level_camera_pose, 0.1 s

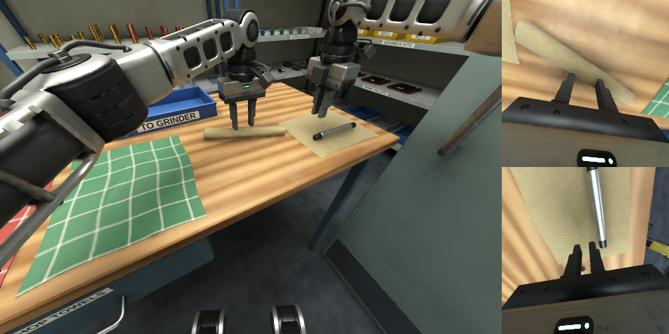R 190 203 445, 0 100 0, 46 0 -89, 15. L -22 236 438, -1 100 0, -89 0 -46, 40. Base. Head -3 43. Camera 1120, 0 68 73, 100 0 0
R547551361500600500546500411015 L494559360499600500411500454040 B500500500 E500500

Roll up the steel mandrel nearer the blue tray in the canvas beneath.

L494560360500600500411500454040 E501500
